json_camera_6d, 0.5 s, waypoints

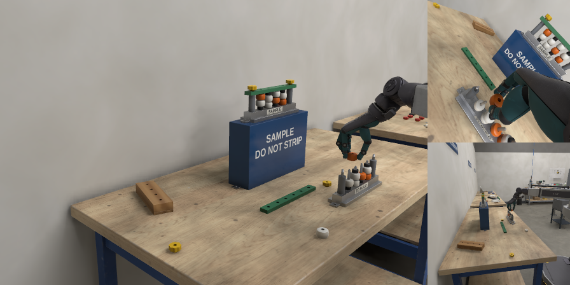R 426 37 1280, 0 96 27, -91 -11 40, 26, tips 15 26 122, 21 66 123, 4 68 123, -13 61 120, -28 63 108. Base. Camera 526, 0 -96 -27
{"arm": {"position": [0.426, 0.037, 1.280], "rotation": [-0.418, 0.248, -0.874, -0.909, -0.113, 0.402], "gripper": 0.026, "thumb": [0.015, 0.026, 0.122], "index": [0.021, 0.066, 0.123], "middle": [0.004, 0.068, 0.123], "ring": [-0.013, 0.061, 0.120], "little": [-0.028, 0.063, 0.108]}, "base": [0.000, 0.000, 0.000]}

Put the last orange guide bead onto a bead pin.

{"arm": {"position": [0.421, 0.052, 1.274], "rotation": [-0.418, 0.248, -0.874, -0.909, -0.113, 0.402], "gripper": 0.011, "thumb": [0.016, 0.030, 0.121], "index": [0.021, 0.063, 0.123], "middle": [0.003, 0.067, 0.123], "ring": [-0.013, 0.061, 0.120], "little": [-0.028, 0.063, 0.108]}, "base": [0.000, 0.000, 0.000]}
